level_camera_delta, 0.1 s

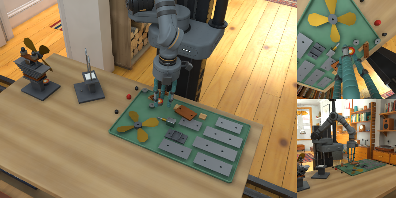R 80 823 899, -3 100 2, -86 -3 51, 42. Base. Camera 899, 2 67 74, 100 -3 0

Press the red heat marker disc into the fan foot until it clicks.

R461459511500518500491 B500500500
